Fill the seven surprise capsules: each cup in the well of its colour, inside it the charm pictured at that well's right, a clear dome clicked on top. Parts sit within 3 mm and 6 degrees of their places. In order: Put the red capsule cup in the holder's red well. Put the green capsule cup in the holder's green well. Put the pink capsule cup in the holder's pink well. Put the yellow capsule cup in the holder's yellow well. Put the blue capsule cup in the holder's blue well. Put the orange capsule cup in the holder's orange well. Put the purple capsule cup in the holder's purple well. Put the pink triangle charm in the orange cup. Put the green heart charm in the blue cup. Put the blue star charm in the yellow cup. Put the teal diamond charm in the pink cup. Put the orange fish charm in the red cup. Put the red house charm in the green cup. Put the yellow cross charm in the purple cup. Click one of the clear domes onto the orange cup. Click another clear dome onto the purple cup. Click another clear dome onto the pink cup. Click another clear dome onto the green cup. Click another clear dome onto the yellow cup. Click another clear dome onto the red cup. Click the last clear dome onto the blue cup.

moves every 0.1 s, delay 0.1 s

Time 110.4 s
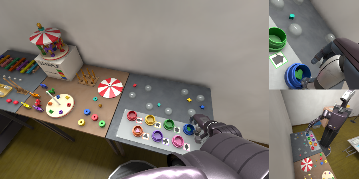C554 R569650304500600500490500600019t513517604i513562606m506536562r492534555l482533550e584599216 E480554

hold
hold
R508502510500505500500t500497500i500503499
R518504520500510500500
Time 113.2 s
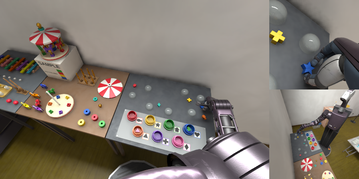C554 R599665337500600500546500589008t513526604i513557605m506536562r492534555l482533550e577614250 E480554

Rt500504500i500497500
Rt500504500i500497500
Rt500504500
Rt500501500i499500500
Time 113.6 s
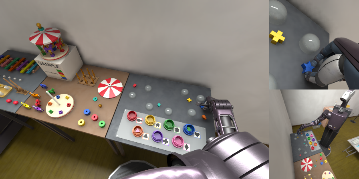C554 R599665337500600500546500589003t513529605i513554605m506536562r492534555l482533550e577614250 E480554

Rt500504498i500497499
R498492500500499500500m500500498r500500498l500500498
R497479500500497500500t500504499i501496499m500500497
R490470498500492500500r500500497
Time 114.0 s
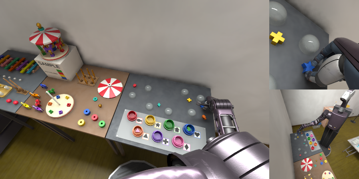C554 R599663337500600500546500589002t513530604i513554605m506537561r492534554l482533549e578614250 E480554

R477467495500486500500m500500498l500500498
R464473491499481500500i500496499m500500498
R455484488499479500500t500505499i500495499r500501498
R450494487500479500500t500506498i500494499m500500498l500501498
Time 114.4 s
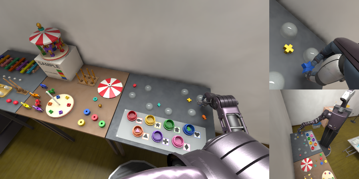C554 R590652335500600500528500596002t513530604i513554605m506537558r492534552l482533547e582611246 E480554

R448499486500479500500t500507498i501493499m500500498r500501498
R447500486500479501500i501492498m500500498r500501498
R447500486500479501500t501507497m500500498l500501498
R447500487500479501500t501509497i502491497m500500498r500501498
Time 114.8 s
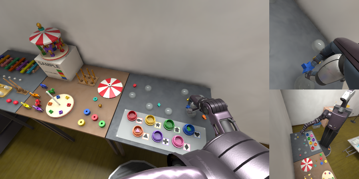C554 R570651330500600500500500600001t513531604i513553605m506537556r492535549l482534545e583610241 E480554

R447500487499479500500
R448500487499479500500
R448500487500479500500m500501499r500501499
R448500487500480501500
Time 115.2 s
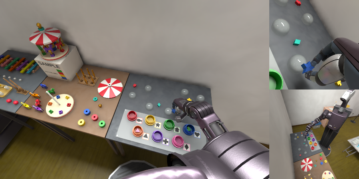C554 R550651324501600500472500596001t513531604i514553605m506537554r492536548l481535543e583610241 E480554

R448500487500480501500e493506510
R450501487500480501500e492507512
R453504488500480500500e491508513
R462508491500485500500e492507511
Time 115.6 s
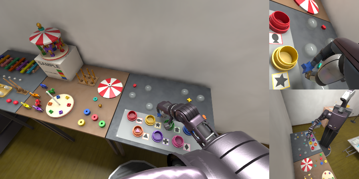C554 R530651319500600500447500585002t513531604i514553605m506538553r492537547l481535543e580612244 E480554

R476515495499491500500e492506505
R490516497
hold
hold
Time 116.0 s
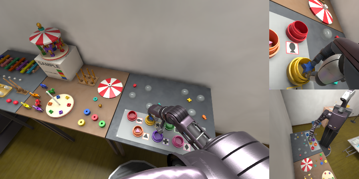C554 R522656317501600499438501578002t513531604i514553605m506538553r492537547l481535543e577615246 E480554

R499500500
hold
Rt501507498i500494498
Rt500502499i500498499
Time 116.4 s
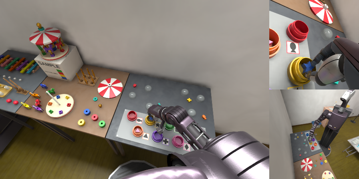C554 R522657317500600499438501578002t513531604i514553605m506538553r492537547l481535543e577615246 E480554

Rt500499500i500501500
Rt500497500i501503500
Rt500495500i500505500
Rt500486500i500509500m500499504r500498503l500499503
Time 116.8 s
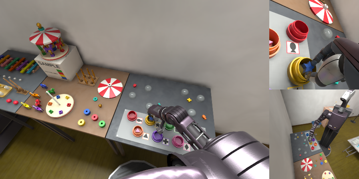C554 R522657317500600499438501578005t513529604i514555605m506538553r492537547l481535543e577615246 E480554

Ri499507500m499500505r500499503
Rt500486501i499508501m499500505r500499504l501498504
Rt499486501i498510501m500500505l500500502
Rt500497500i500501500m500499504l500500501
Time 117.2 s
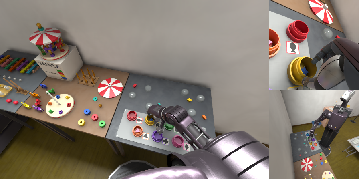C554 R522657317500600499438501578021t513516604i513563605m505537559r492535551l482533547e577615246 E480554

Rt500502500i500498500r500500502l500500501
hold
Rl500500501
Rr500500502l500500501
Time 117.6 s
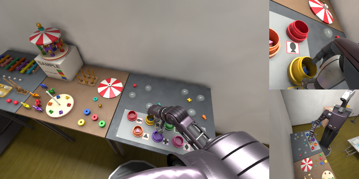C554 R522657317500600499438501578020t513516604i513562605m505536562r492535553l482533548e577615246 E480554

hold
Rr500499502l501499502
R499499500
R499492500
R499485500
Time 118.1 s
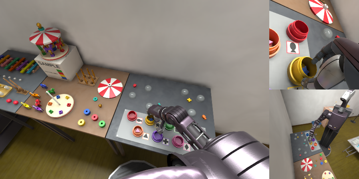C554 R522657317500600499438501578020t513517604i513562605m505536562r492534556l482533550e577615246 E480554

R499481500
R500482500
R499488500
R499495500
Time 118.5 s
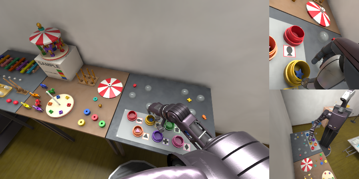C554 R522650317500600500438501578020t513517604i513562605m505536562r492534556l482532550e578614248 E480554

hold
hold
R505512493
R510523486
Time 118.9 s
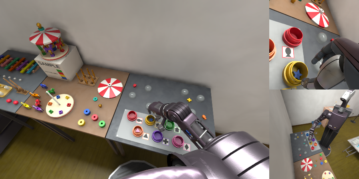C554 R522649317500600500438501578020t513517604i513562605m505536562r492534556l482532550e578614248 E480554

R509528487
R503523494
R499516499
R499511501
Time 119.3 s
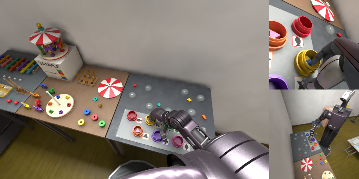C554 R525659313500600499438501578020t513517604i513562605m505536562r492534556l482532550e579613242 E480554

R499506501
R499503500
R496503499500500500500
R493503499
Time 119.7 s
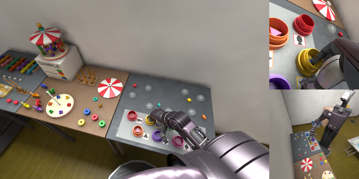C554 R525661313500600500438500578019t513517604i513561605m505536562r492534556l482532550e579613242 E480554

hold
R496501499
R499491499
R499480501
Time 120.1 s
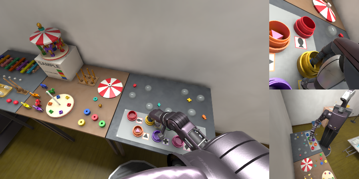C554 R524660313500600500438500578020t513517604i513561605m505536562r492534556l482532550e578614242 E480554

R497471509
R495470515
R495481512
R497492506
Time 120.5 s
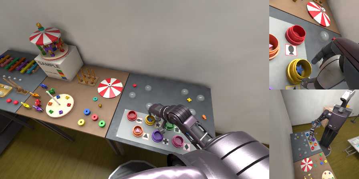C554 R523650316500600500438500578020t513517604i513562605m505536562r492534556l482532550e579613246 E480554

hold
hold
hold
R499500500
R501501505500498500500
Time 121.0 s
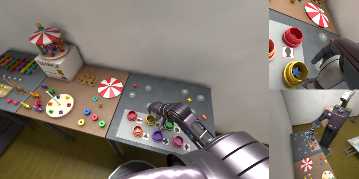C554 R522649317500600500438500578020t513517604i513562605m505536562r492534556l482532550e579614248 E480554

R506503514500496500500
R512506525500493500500
R517508533500490500500
R519509538500488500500e512487534
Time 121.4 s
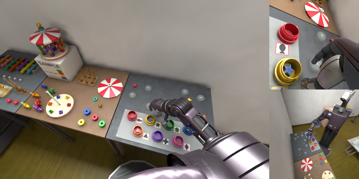C554 R526651323500600500433500574020t513517604i513562605m505536562r492534556l482532550e581612253 E480554

R520508539500488500500
R518507537501490500500
R516506532501492500500
R511504521501495500500
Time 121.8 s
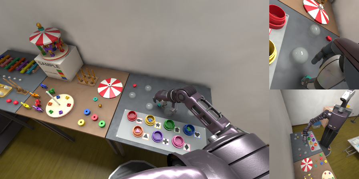C554 R533654338500600500422500563020t513517604i513562605m505536562r492534556l482532550e585607266 E480554

R505501511
hold
R499500499
hold
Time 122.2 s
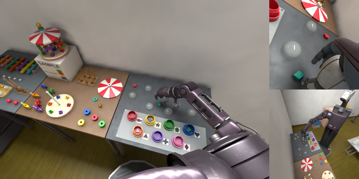C554 R535655342500600500420500560020t513517604i513562605m505536562r492534556l482532550e585605271 E480554

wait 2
R499500499
R499501498
hold
R499500499
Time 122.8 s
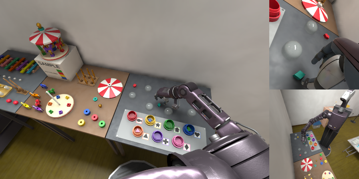C554 R535655342500600500420500560020t513517604i513562605m505536562r492534556l482532550e585605271 E480554

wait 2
R499511500t500505500i500495500
R499523500499501500500
R499526500i500495500
R499520500t500504500i500495500
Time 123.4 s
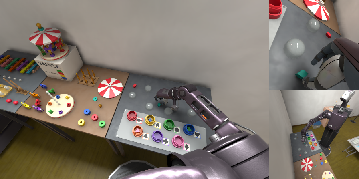C554 R535659342500600500421500561015t513520604i513559605m505536562r492534556l482532550e583607270 E480554

R499511500t500504500i500495500
Ri500495500
Rt500504500i501495500
Rt500504500i501495500
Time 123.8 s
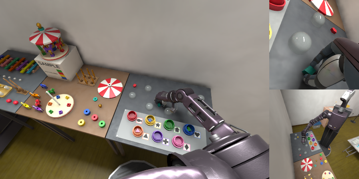C554 R535665342500600499421500561008t513524604i513553605m505536562r492534556l482532550e581608270 E480554

Rt500504500i501494500
Rt500503499i500496499l500500499
Rt500508498i501492497m500500498r500500498l500500498
Rt500509497i501491496m500500497l501500498
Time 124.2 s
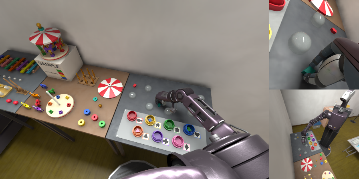C554 R535665342500600500421500561005t513525605i513550606m505536562r492534556l482532550e581608270 E480554

Rt501511497i502490497r500500497l501500498
Rm500500497l501500498
Ri501490497r500500498l500500498
Rm500500497r500500498l500500498
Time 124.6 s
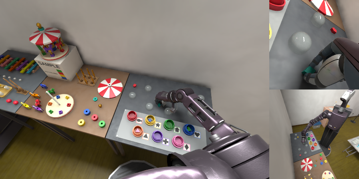C554 R535665342500600500421500561004t513526604i514550606m505536559r492534553l483532548e581608270 E480554

hold
R500499500m500500497r500500498l500500498
hold
Rm500500498r500500498l500501498
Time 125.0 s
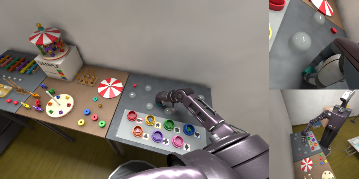C554 R535665342500600500421500561004t513526605i513549606m505537556r492534551l483532545e581608270 E480554

hold
hold
R500486498m500501499r499501499l500501499
R501473494500501500500
R505466482500503500500
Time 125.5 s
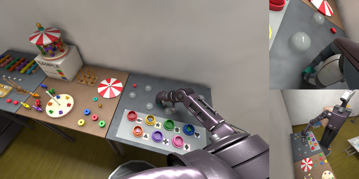C554 R536663342500600499421500561004t513526605i513549606m505537554r492534549l482534543e582608270 E480554

R510469467500504500500
R514479454500505500500r500501499l500501500e525485457
R516490446500505500500e521486446
R518497442500506500500e515486439
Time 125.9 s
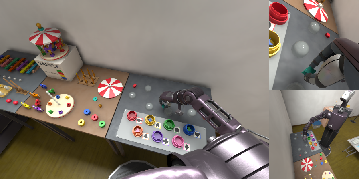C554 R539652331500600500424500565005t513526605i513549606m505538553r491535548l482534543e591602261 E480554

R519500441500505499500
R518501442500505500500
R518501443500505500500
R517503447500505500500
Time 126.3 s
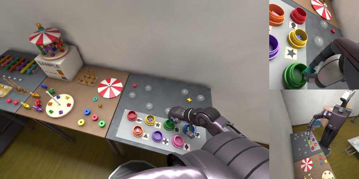C554 R546651309500600501429499570005t513526605i513549606m505538553r491535547l482535543e596595237 E480554

R515506453499505499500
R509512469
R504517485
R501514496
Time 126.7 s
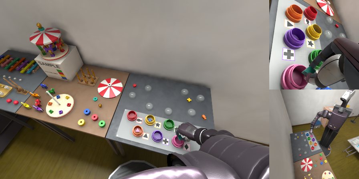C554 R553653291500600500433500575005t513526605i513549606m505538553r491535547l482535543e595587218 E480554

hold
hold
hold
Rt501505499i501495499
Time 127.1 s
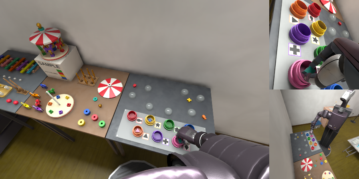C554 R553657289500600500433500575005t513526605i513549606m505538553r491535547l482535543e594587218 E480554

Rt501500500i500499500
Rt500498500i500502500
Rt500496500i500504500
Rt500490500i500512499m500500502r500500501l500500501
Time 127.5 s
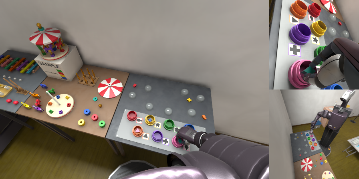C554 R553657289500600500433500575007t513525605i513551606m505538553r491535547l482535543e594587218 E480554

Rt499489500i499512499m500499504r500499504l500500503
Rt500487500i499513499m500500503r500499503l501498504
Rt500486500i499514500m500499505r500499505l500499503
Rt500485500i498516501m500500505r500499504l501498503
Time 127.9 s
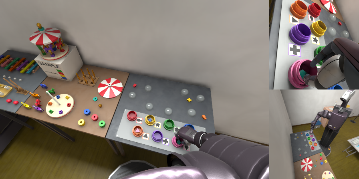C554 R553657289500600500433500575009t513523603i514553603m505537556r492535550l482534546e595587218 E480554

Rt500486501i498516502m500500505r500500504
Rt500501501i500501501r500500502l501499502
Rt500507501i501494501
Rt500508500l500500501
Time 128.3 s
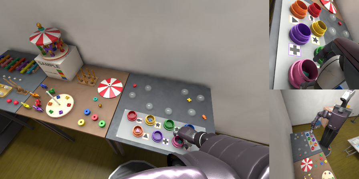C554 R553657289500600500433500575031t513509604i512569605m505537562r492534555l482532549e595587218 E480554

Ri500496500
Ri500497500
hold
R499496500t500502500i500495499
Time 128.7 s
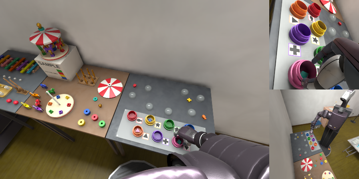C554 R553657290500600500433500575021t513517604i513563606m505537562r492534555l482532550e595587218 E480554

R499489500t500508499i501490498m500500498r500500498l500501499
R498483501t500500501i500499500m500499500r500500501l500500501e502494496
R498481501t500498500i500503500m500500501r500500501l500500501e499496494
R499485500e497499493
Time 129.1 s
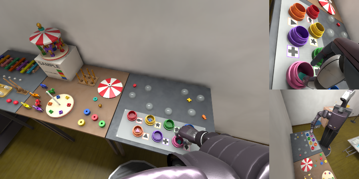C554 R553653289500600500433500575013t513521604i513557605m505537561r492534554l482533549e595586217 E480554

R499492500i500502500
hold
hold
hold
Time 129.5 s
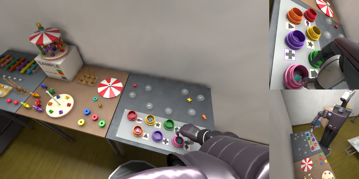C554 R553649289500600500433500575019t513517604i513561605m505537563r492534556l482533550e594585215 E480554

hold
hold
R498500501
hold
hold
R499500501
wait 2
R509511491e494499489
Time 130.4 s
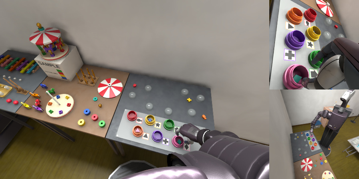C554 R553649290500600500433500575019t513517604i513561605m505537563r492534556l482533550e594586216 E480554

R517522484e488500481
R515527485e484506483
R506523493e488510494
R499517499
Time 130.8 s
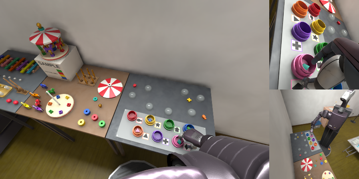C554 R558656285500600500433500575019t513517604i513561605m505537563r492534556l482533550e590586211 E480554

R499511502
R499506501
hold
R496502501
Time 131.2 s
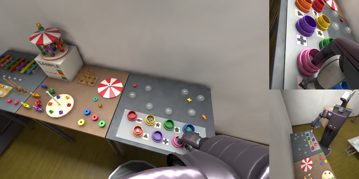C554 R558661285500600500433500575019t513517604i513561605m505537563r492534556l482533550e589589211 E480554

R494502502
Ri500501501
R497500501i499502501
R499491500
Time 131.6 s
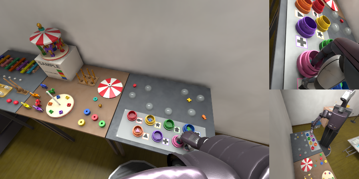C554 R557661286500600501433500575018t513517604i513560605m505537563r492534556l482533550e588590211 E480554

R498480501i500503501
R492471508i500501500
R486470515
R488480513i500499499
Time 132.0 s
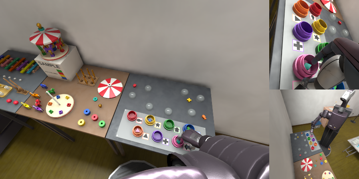C554 R556654286500600500433500575020t513517604i512562606m505537563r492534556l482533550e589589211 E480554

R494491507i500499500
hold
hold
hold
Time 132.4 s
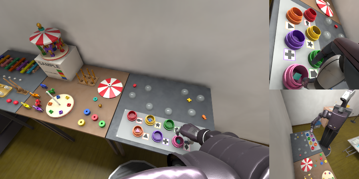C554 R553649290500600500433500575019t513517604i513561606m505537563r492534556l482533550e589590213 E480554

R508502508500497500500t500499501i500501500e501505506
R519503516500493500500e507505516
R530505525500488500500t500499500e512506526
R537505529500486500500e518501535
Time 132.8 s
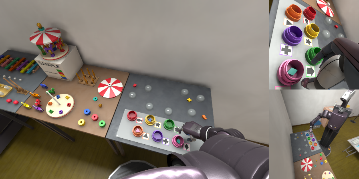C554 R558650293500600500429500570021t512516605i513562606m505537563r492534556l482533550e590591215 E480554

R541506533500484500500e521497541
R542505534500484500500
R543505535500484500500
R542505534500484500500
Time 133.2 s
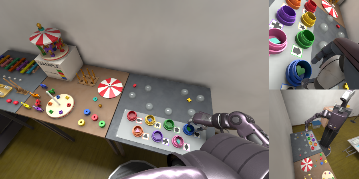C554 R574653306499600500416500554021t512516604i513562606m505537563r492534556l482533550e597591230 E480554

R541505533501484499500e512494551
R539505531501485499500e508493551
R535504527500488499500e506489548
R528503522500491499500e504488542
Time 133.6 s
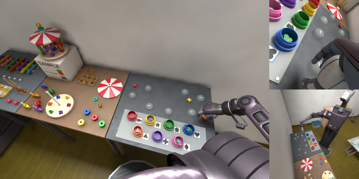C554 R590654318499600500406499535021t512516604i513562606m505537563r492534556l482533550e602589249 E480554

R517502512500495499500e503490526
hold
hold
hold
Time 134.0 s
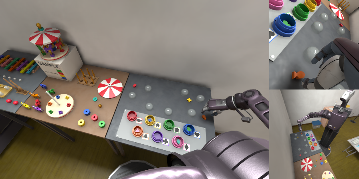C554 R596655323499600500404499529021t512516604i513562606m505537563r492534556l482533550e603585260 E480554

hold
hold
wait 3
R499511499500498500500t500505500i500494500
R499522499500496500500
